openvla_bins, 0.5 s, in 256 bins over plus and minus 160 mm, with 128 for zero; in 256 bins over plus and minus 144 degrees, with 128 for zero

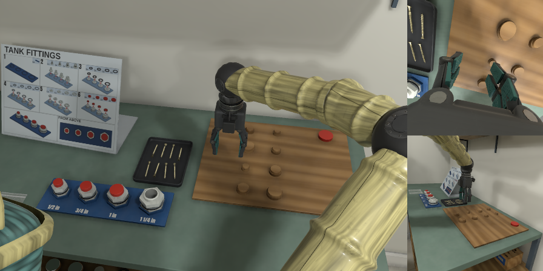R 73 32 1109, 0 74 67, 99 10 -11, 62. Base. Camera 869, -1 -74 -67

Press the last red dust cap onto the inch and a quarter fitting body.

217 103 153 128 128 128 140 128 128 128
